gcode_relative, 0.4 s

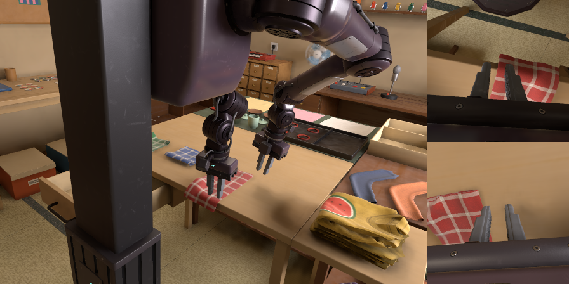R 476 -30 837, 0 17 -98, -8 -98 -17, 20. L 245 3 836, 8 3 -100, -14 99 2, 20. Base. Camera -403 -441 1332, 75 54 -39, 60 -80 6

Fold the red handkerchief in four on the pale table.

T1 G91 G1 X-0.3 Y-7.5 Z2.4 A-0.1 B-0.4 C-5.9 S19.5
T2 G91 G1 X-2.2 Y17.5 Z0.4 A-4.4 B-0.4 C6.5 S19.6
